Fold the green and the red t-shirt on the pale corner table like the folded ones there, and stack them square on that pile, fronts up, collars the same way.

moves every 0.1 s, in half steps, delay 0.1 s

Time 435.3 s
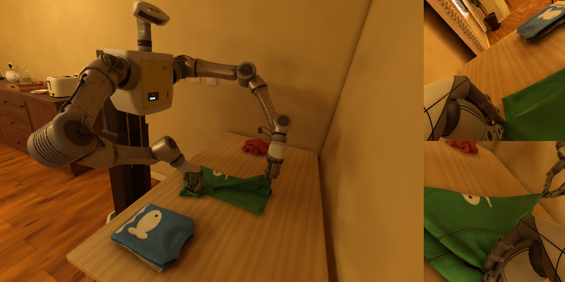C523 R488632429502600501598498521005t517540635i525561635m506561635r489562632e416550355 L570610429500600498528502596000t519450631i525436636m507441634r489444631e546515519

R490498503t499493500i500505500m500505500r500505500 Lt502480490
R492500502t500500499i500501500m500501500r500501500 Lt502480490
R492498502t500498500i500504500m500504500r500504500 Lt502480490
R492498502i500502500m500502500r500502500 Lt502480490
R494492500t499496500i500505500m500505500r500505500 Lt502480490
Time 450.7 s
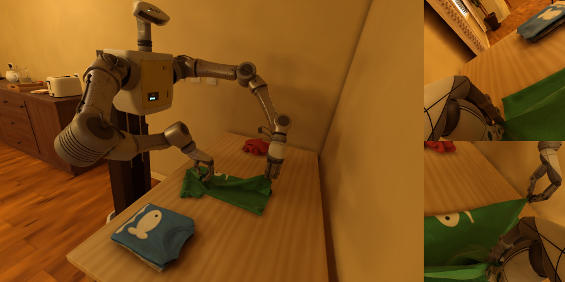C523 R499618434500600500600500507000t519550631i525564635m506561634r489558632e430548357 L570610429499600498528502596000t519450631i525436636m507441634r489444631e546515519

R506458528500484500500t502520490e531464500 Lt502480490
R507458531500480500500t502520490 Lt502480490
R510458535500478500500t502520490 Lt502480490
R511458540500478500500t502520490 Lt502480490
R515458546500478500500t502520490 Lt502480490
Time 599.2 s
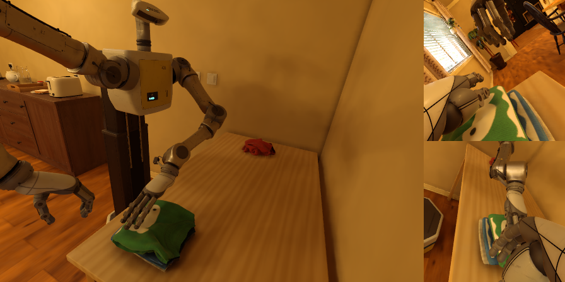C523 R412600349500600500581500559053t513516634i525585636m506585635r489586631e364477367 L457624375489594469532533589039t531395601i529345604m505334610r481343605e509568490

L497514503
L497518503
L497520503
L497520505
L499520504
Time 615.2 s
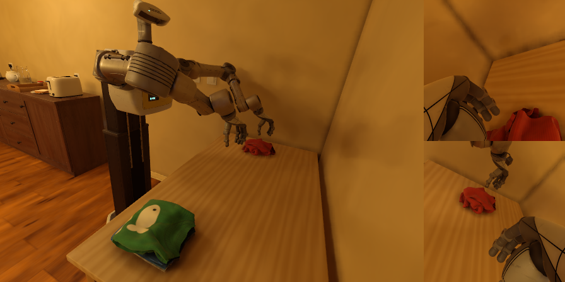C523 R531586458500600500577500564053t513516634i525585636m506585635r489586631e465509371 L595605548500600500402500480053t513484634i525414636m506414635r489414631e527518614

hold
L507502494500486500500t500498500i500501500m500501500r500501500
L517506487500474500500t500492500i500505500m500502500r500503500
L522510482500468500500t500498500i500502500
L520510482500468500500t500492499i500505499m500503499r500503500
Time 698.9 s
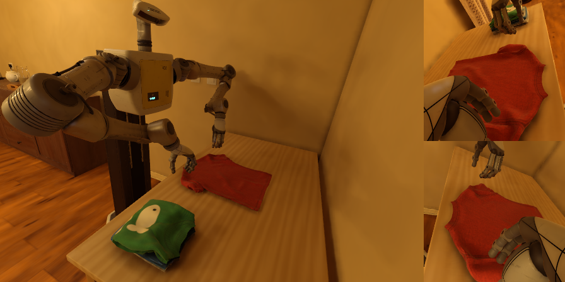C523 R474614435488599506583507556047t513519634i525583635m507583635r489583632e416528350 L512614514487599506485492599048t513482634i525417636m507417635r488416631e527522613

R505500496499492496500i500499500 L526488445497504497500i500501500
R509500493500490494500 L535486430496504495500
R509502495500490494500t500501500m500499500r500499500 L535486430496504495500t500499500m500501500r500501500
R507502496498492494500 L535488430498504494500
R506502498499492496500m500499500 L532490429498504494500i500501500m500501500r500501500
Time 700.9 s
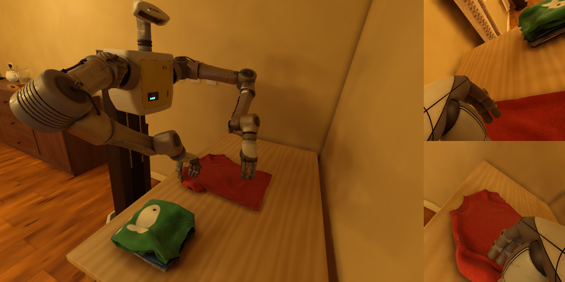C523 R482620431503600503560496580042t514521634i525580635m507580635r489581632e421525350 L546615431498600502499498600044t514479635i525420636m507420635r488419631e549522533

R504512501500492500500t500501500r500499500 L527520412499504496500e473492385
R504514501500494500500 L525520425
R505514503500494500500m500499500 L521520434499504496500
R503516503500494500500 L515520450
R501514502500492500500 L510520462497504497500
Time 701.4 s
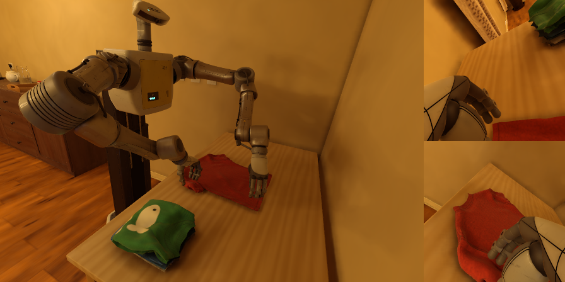C523 R483624431503600503555496583041t514522634i525579635m507579635r489580632e425526351 L551621411499600502503498600044t514479635i525420636m507420635r488419631e541522509

R501516502 L508520475
R501516504 L504522484
R499516504 L503522489
R498516501 L501522489
R498516501 L501522489
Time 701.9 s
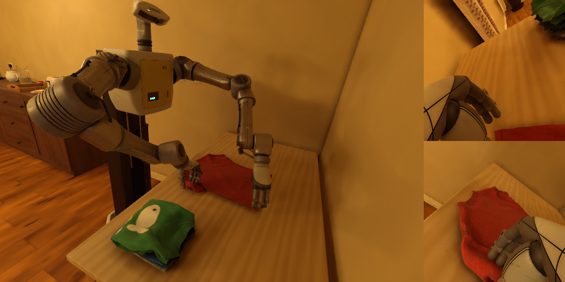C523 R483629431502600503553496585041t514522634i525579635m507579635r489580632e426529352 L553627405500600501504499600044t514479635i525420636m507420635r488419631e538531504

R499516502 L500524494
R499516504 L499524498500500500500
R499516502 L498524501
R499510502 L498514501
hold
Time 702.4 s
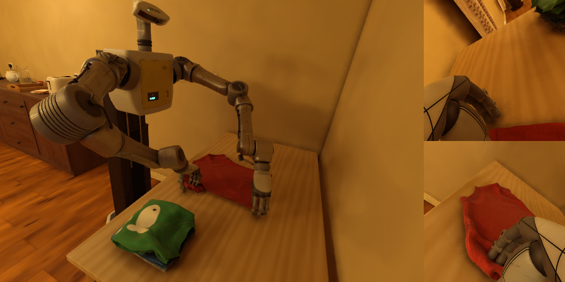C523 R483633431502600503553496585041t514522634i525579635m507579635r489580632e426532352 L554633404499600501504499600044t514480635i525420636m507420635r488419631e534538502

hold
L497498505t500499499
Rt500502500i500499501m500499501r500498500 Lt501497500i500502500m500501500r500502500
Rt500503499i500499500m500499500r500496500 L498498507t500496499r500505500
R499500504t501512498i499495499m500497499r500494500 L498498507t501488498i500506499m500503499r500506500e499498496
R502500506t500502500i500497500m500497500r500497500 L498498507t500498500i500503500m500502500r500502500
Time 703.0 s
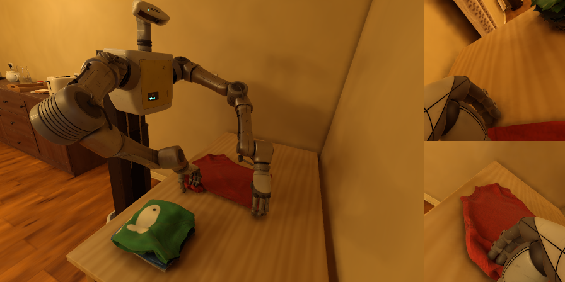C523 R483633431503600503553496585038t514524634i525578635m506578635r489577632e426533352 L554633404500600501504499600040t514477634i525422636m507420635r488422631e535537502

R502500506t500501500i500499500m500499500r500497500 L498498507t500497500i500504500m500504500r500502500
R501500504t500508498i500494499m500497500r500497500 L498498509t500500501i500502500m500504501r500502500
Rt500501500i500499500m500499500 L498498509t500498500i500504500m500504500r500504500
R501500504t500502501i500497501m500496501r500497500 L496498509t500498501i500504500m500505500r500504500
R502500506t500499502i500498501m500497501r500496500 L496498509t500497500i500502500m500502500r500504500
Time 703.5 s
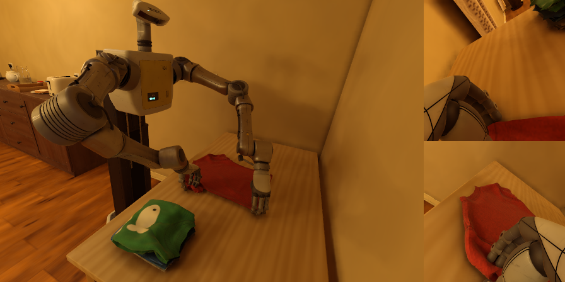C523 R484633432503600503553496585026t516532633i525573635m506574635r489572632e427533353 L554633405500600501504499600028t515471634i525427635m506426635r489427631e535536502

Ri500496501m500496501 L496498509t501485496i499508498m500505499r500505500
R500502506t501504500i500495500m500495500r500496500 L499500511t503473490i498515495m500508497r500505500
R502502506t501505500i500495500m500495500r500497500 L499498511t503473490i498516495m500509497
Rt501509498i500495498m500498499r500495500 L499498511t501482493i499511496m500507498r500503500
R501502504t502520493i499489496m500495498r500495500 L496496509t500487495i499510497m500504499r500503500
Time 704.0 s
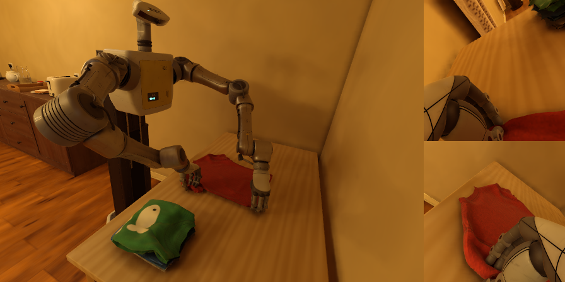C523 R485633433503600504553496585016t516534634i525567636m506567635r489567632e427534353 L554633407500600501504499600000t519452629i523438633m506435633r489433631e537535504

R499502504t503529488i498484494m500492497 L496498509t500486494m500504499r500503500
R500500506t502524489i498486495 L496496509t500486494i499512496m500505499r500503500
Rt501518492 Lt501485494i499513496m500506499r500503500
Rt501518491i498487495m500495498r500498500 L498496507t501484493i499514495r500503500
Rt501519491 Lt501484493i499515495m499507498r500503500
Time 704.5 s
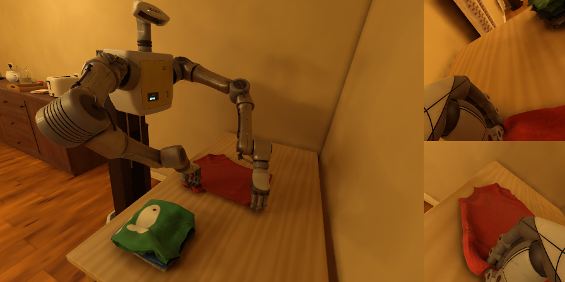C523 R485633433503600503553496585000t518547631i524562634m507562633r489562632e428534353 L554633408500600501504499600000t519452630i524437634m507437634r489438631e537534505

R501500504t501519491i499486495 Lt501483492r500503500
Rt501519491m499495498r500499500 Lt501482492i498515494m499507497
Rt501520491i498485495r500499500 Lt501482491i497515494m500507497
Rt502520491m499494499 L497498505t501481491i497516494r500501500
Rt502520491r500499500 Lt501481492
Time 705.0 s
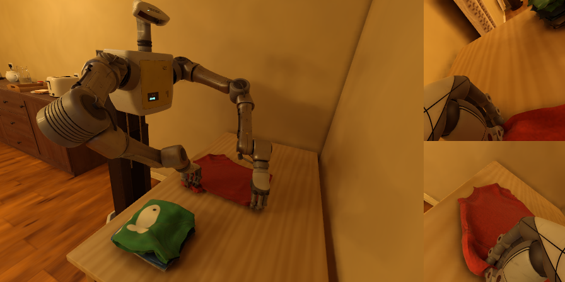C523 R485633433503600503553496585000t518547631i524562635m506560633r489560632e428534353 L554633409500600501504499600000t518452631i525438635m506439634r489441632e537534505

Rt502521490i498485494r500498500 Lt501481492m500506498r500501500
Rt502522490i498484494m500495498 Lt501481491m500507498r500501500
Rt502522490 Lt502480490i497518493r500502500
Rt502522490r500499500 Lt502480490m500508497
Rt502522489i498483493m500495498r500499500 Lt502480490
Rt502523489m500494498r500498500 Lt502479490i497518493r500501500
Rt502523489 Lt502479490
Rt502523489 Lt502479490
Rt502523489i497482493 L497498505t502478489i497519492m499508496r500501500
Rt502523489 L498498507t502478489
Rt502523489 Lt502478489
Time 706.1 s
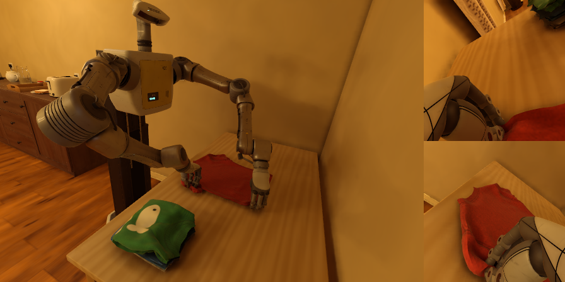C523 R485633433503600503553496585000t518547632i524561635m506558634r489556632e428534353 L554633409500600501504499600000t518452631i525438636m506440635r489445632e538534505

Rt502524489 Lt502478489
Rt502524488m500494497 L497498503t502478489
R499500502t502524488r500499500 L497496503t502478489
R499492504496500501500t502524488 L497492505498500501500t502478489
R502482506493500504500t502524488 L498488507494500502500t502478489
R502472508491500505500t502524488i498481492 L500482508492500502500t502478489
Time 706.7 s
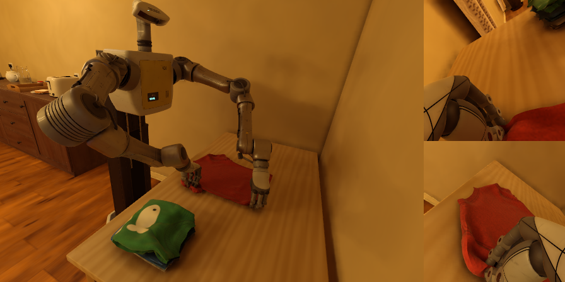C523 R485631434501600501553498585000t518547632i524561635m506558634r489556632e430532353 L554632409499600500504500600000t518452631i526439636m506441634r489445632e538533506

R502466508489500505500t502524488 L499480511490500503500t502478489
R500462508489500505500t502524488 L499478511490500503500t502478489
R502464508489500505500t502524489 L498480509491500505500t502478489
R502468508491500505500t502524488i494483493 L498482509491500505500t502478489
R502474508491500505500t502524488 L496486509493500504500t502478489
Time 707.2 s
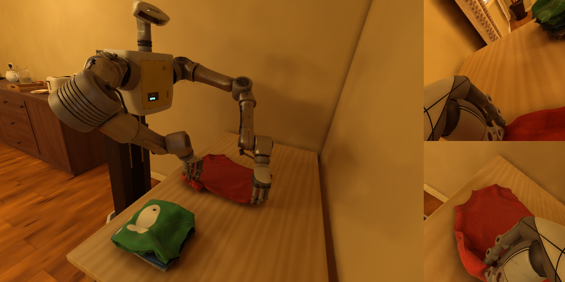C523 R486623435497600492553508584000t518548632i528560635m506558634r489555632e437523354 L555628411496600492504508600000t518452631i526439636m506441634r489445632e541532512

R502484506t502524488m500493497r500499500 L497488505t502478489
Rt502524488 Lt502478489
R498498501t502524488 Lt502478489
Rt502524488i495482492 L495498504t502478489
R499498502t502524488 Lt502478489
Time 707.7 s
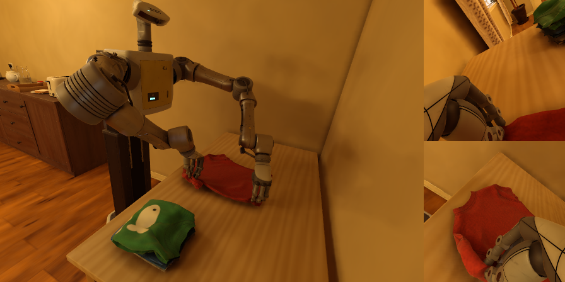C523 R486621435496599490553511584000t518548632i527560636m506558634r489555632e439520355 L554627411495599491504510599000t518452631i526439636m506441634r489445632e542532513

Rt502524488 Lt502478489
Rt502524488 Lt502478489
Rt502524488 Lt502478489
R499498504t502524488 Lt502478489
Rt502524488 Lt502478489
Rt502524488 Lt502478489
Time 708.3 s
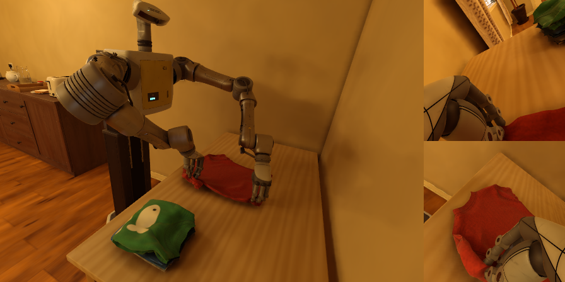C523 R486621435496599490553511584000t518548632i528560636m506558634r489555632e439520355 L555627411495599491504510599000t518452631i526439636m506441634r489445632e542532513

Rt502524488 Lt502478489
Rt502524488 Lt502478489
Rt502524488 Lt502478489
R503496510496500501500t502524488 L498496507496500501500t502478489
R508490523491500505500t502524488e552482523 L502492516490500503500t502478489
R513486532485500506500t502524488e569476533 L506490523487500506500t502478489
R516484535483500507500t502524488 L507488527486500508500t502478489
R514486536484500509500t502524488 L504490524486500508500t502478489
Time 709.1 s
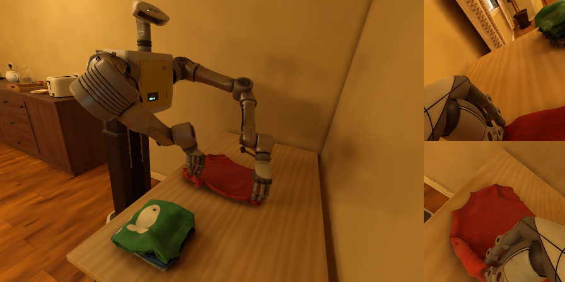C523 R488619439493598483553518583000t518548632i528560636m506558634r489555632e450517360 L556626413492598484503516599000t518452631i526439636m506441634r489445632e544536521

R511488534486500508500t502524488 L504492522485500506500t502478489
R511492532485500506500t502524488 L504492522485500506500t502478490
R513494532483500507500t502524488 L506494523485500506500t502478490
R513496534483500507500t502524488 L506496523485500506500t502478489
R513498534485500506500t502524488 L506500521487500506500t502478489
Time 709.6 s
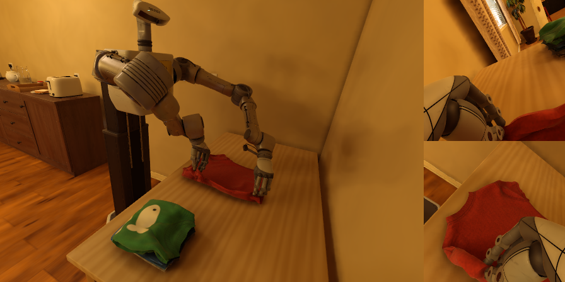C523 R491617446486594470551533580000t518548632i528560636m506558634r489555632e467512372 L558624418486595472502529596000t518451632i526438636m506441634r489445632e544547533

R513502534485500506500t502524488 L506500521488500508500t502478489
R513504532485500506500t502524488 L505500519488500508500t502478489
R513504532486500508500t502524488 L506502521487500506500t502478489
R513504532487500506500t502524488 L508502521489500505500t502478489
R512506530487500506500t502524488 L507502519489500505500t502478489
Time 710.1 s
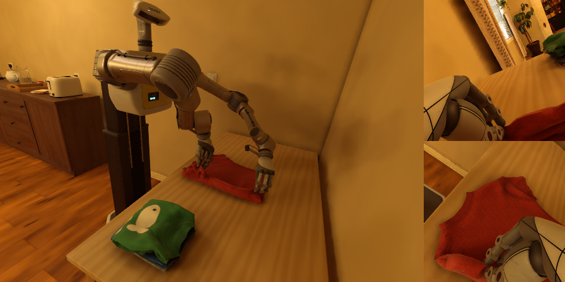C523 R495618454480589458548546574000t518548632i528560636m506558634r489555632e481510387 L560625423481590461500539592000t518451632i526438636m506441634r489445632e541558541

R512506528485500506500t502524488 L504502515487500506500t502478489
R512508528485500506500t502524488e541486567 L504504515487500506500t502478489
R511508526489500505500t502524488 L504504515489500505500t502478489
R509510525491500505500t502524488 L504504515491500505500t502478489
R508512523491500505500t502524488 L504508513493500504500t502478489
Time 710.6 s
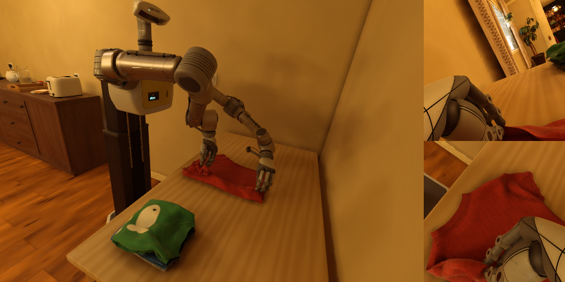C523 R499620460475582448545557568000t518548632i528560636m506558634r489555632e490508402 L562626427477585453498548587000t518451632i526438636m506441634r489445632e536567545

R508514521488500503500t502524488 L503508512491498505500t502478489
R508516521488500503500t502524488 L503508512491500505500t502478489
R505514517493500504500t502524488 L501506510493500504500t502478489
Rt502524488 Lt502478489
Rt502524488 Lt502478489
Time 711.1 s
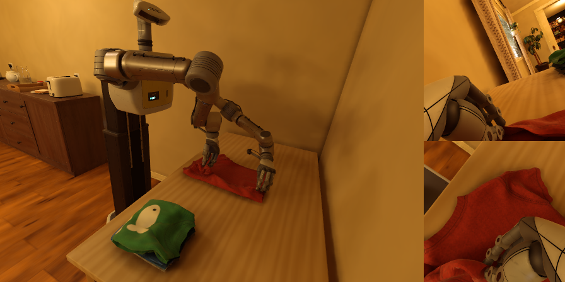C523 R501624465471576442543564563000t518548632i528560636m506558634r489555632e495510412 L563628429474580447496554584000t518451632i526438636m506441634r489445632e533572545

R495498497499500498500t502524488 Lt502478489
Rt502524488 Lt502478489
Rt502524488 Lt502478489
Rt502524488 Lt502478489
Rt502524488 Lt502478489
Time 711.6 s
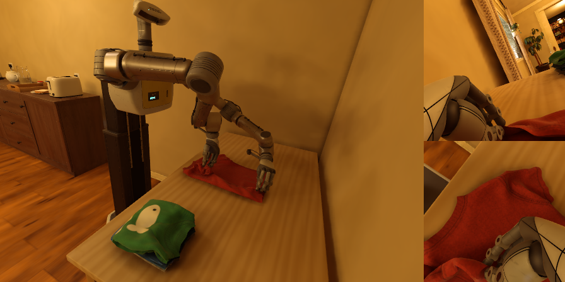C523 R501624465472576442543564563000t518548632i528560636m506558634r489555632e495510412 L563628429474580447496554584000t518451632i526438636m506441634r489445632e533572545

Rt502524488 L497496497t502478489
Rt502524488 Lt502478489
R498500499t502524488 Lt502478489
Rt502524488 L498498501t502478489
R498498499t502524488 Lt502478489
Rt502524488 Lt502478489
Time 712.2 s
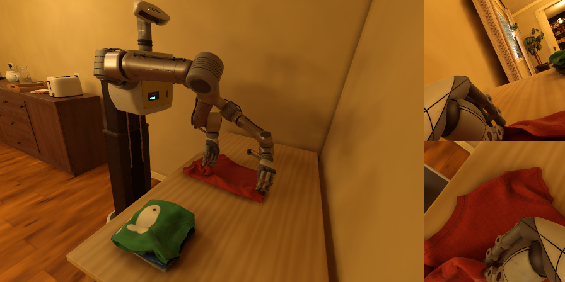C523 R501624465472576442543564563000t518548632i528560636m506558634r489555632e495510412 L563628429474580447496554584000t518451632i526438636m506441634r489445632e533572545

R498500501t502524488 Lt502478489
R499506502t502524488 L498500501t502478489
R499510504t502524488 L499502502t502478489
R502512506t502524488 L500504506t502478489
R502510508t502524488 L500502506t502478489
R502508508t502524488 L500500508t502478489
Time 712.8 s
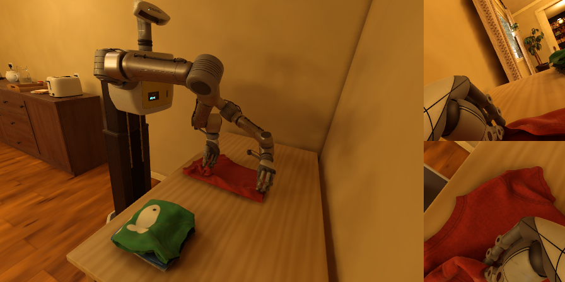C523 R501626466472576442543564563000t518548632i528560636m506558634r489555632e495513413 L564629430474580447496554584000t518451632i526438636m506441634r489445632e532573545

R502504508502500499500t502523489i494483493 L500498508501500498500t502479490
R503500510507500496500t501515493i495488495m500497498r500502500 L500498508503500497500t501487494i497514495m500505498r500498500
R503498510513500494500t499502499i497496498m501501500r500505500 L500498508507500496500t499500500i498505498m501500500r500494500
R500498508515500494500t498489502i499504500m501507502r500509500 L501496510509500495500t498512503i498496500m501494501r500491499e516480506
R500496508516500491500t498491503i499501500m501504502r500506500 L501494512509500495500t498510503i498499500m500497501r500494500e519476507
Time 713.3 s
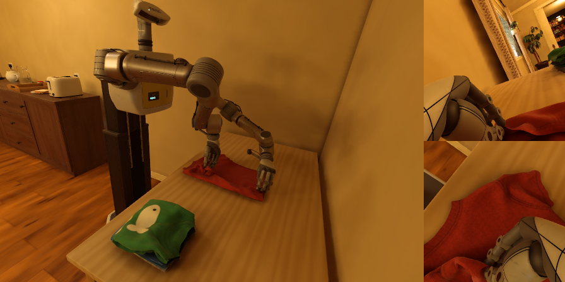C523 R503627469474580446545559567000t518547632i526561636m506559634r489558632e494515410 L564629432475583449497551586000t518453632i526439636m506440635r489442631e534570547

R503496510516500491500t498487502i499504500m500507501r500507500 L501494512509500495500t498514503i499495500m500494501r500494500
R502496508516500491500t499495501i500502500m500502500r500503500 L502496516509500495500t499504501i500499500m500499500r500498500
R500498506515500494500t499495500i500504500m500504500r500505500 L503496518511500495500t499504500i501496500m500496500r500495500
R499496502515500494500t500501500i500501500m499500500r500501500 L503494520511500495500t500499499i501500500m500500499r500499500
R498494499515500494500t500497500i500504500m500503500r500504500e482510464 L504494522511500495500t500503499i500497500m500496500r500496500
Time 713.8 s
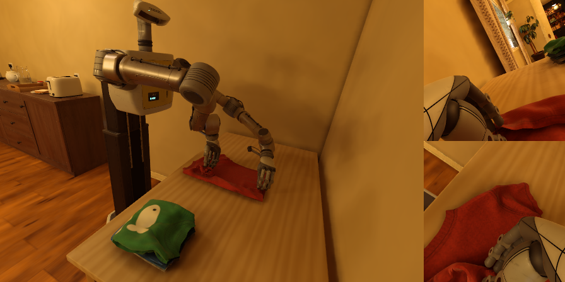C523 R504627471480588458548547574015t516535635i525566636m507566635r489566632e490519401 L566629436479588457499544590015t516465635i525434636m507434635r489434631e538564551

R497490497514500492500t500500499i500501500m500501500r500501500 L504496524511500495500t500501500i500499500m500499500r500499500
R498486494514500492500t499496500i500504500m500504500r500504500 L504496524513500494500t499504500i500496500m500496500r500496500
R498480492514500492500t500499500i500501500m500501500r500501500 L504494524513500494500t500502500i500498500m500499500r500499500
R497476490515500494500t499496500i500504500m500504500r500504500 L502488522513500494500t499505500i500495500m500495500r500495500
R497474488515500494500t500499500i500501500m500501500r500501500 L500482523513500494500t500501500i500499500m500499500r500499500
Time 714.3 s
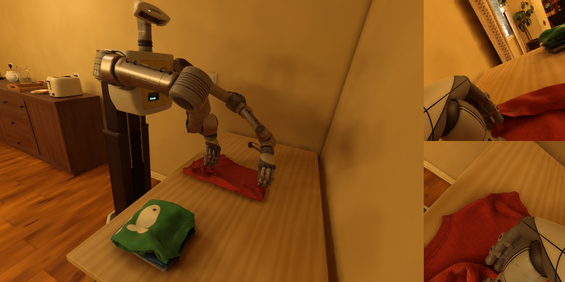C523 R504624471486594469551533579020t516532634i525569636m506569635r489570632e484521391 L568628443483593466500534594021t515468634i525431636m507431635r489430631e542556555

R499470488515500494500t499496500i500504500m500504500r500504500 L500470523511500493500t499504500i500496500m500496500r500496500
R498466486515500494500t500499500i500501500m500501500r500501500 L498460523511502493500t500501500i500499500m500499500r500499500e520442513
R495464483513500494500t499496500i500504500m500504500r500504500 L499450525513500494500t499504500i500495500m500495500r500495500
R495468483513500494500t499494500i500506500m500506500r500506500 L496450524511500495500t499505500i500494500m500494500r500494500
R497480488 L494468514508500498500t499505500i500495500r500495500
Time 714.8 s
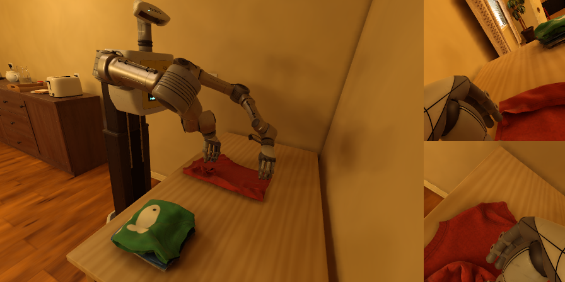C523 R504616468491598481552520583028t515529634i525573636m506573635r489574632e475519379 L569620449488596476502524597030t515472634i525426636m507426635r489425631e547540560

L495488505
hold
hold
R498498501499500498500
hold
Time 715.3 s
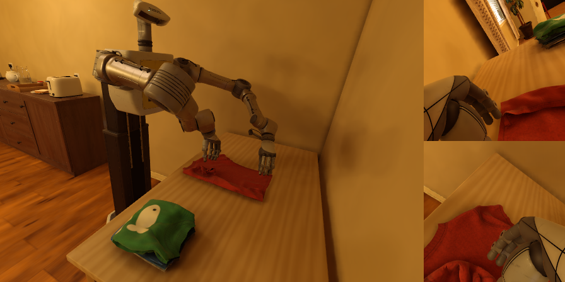C523 R504614467492598484553518583038t514524634i525578636m506578636r489579632e474519378 L569617451489597478502522597038t514476634i525422636m507422635r488421631e548538561

L495496497
hold
hold
R496498495t500501500i500499500m500499500r500499500 L497496503t500499500i500501500m500502500r500502500
R486488462504504499500t500499500i500501500m500501500r500500499 L492484525505504496500
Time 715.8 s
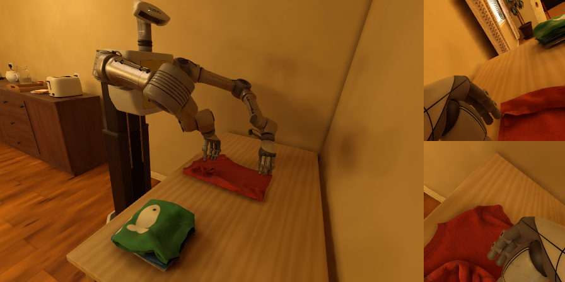C523 R504614467493598484553517583038t514524634i525578636m506578636r489579632e473519378 L568617450489597478502522597038t514476634i525422636m507422635r488421631e548538561

R473476426507506496500i500501500m500501500e429476432 L488470547509508493500t500497500i500502500r500501500
R468470405509508495500r500501500 L482464557512510492500t500497500r500502500
R470472405509508495500 L476466554512510492500t501490498i499505499m500502499r500503500
R479474410507508496500t500499500r500501500 L474470549512510492500t500498500i500503500m500503500e498456532
R487478414507508496500i500501500m500501500r500501500 L471474545513510494500t500495499i500504499m500502500r500504500e499456525
